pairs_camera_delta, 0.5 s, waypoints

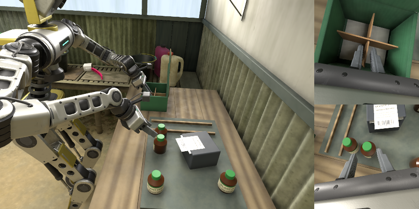R -23 91 724, 58 53 62, 38 50 -78, 48. L -41 -60 1096, 53 74 42, -3 52 -86, 18. Base. Camera 581, 5 -85 -52

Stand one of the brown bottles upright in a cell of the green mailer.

R: position x=+21 y=+20 z=+22 grip=-7 | L: position x=-21 y=-41 z=-23 rotation rx=-0.1 ry=+0.3 rz=+0.1 | base forward=+0 left=+0 turn_left=+0.0
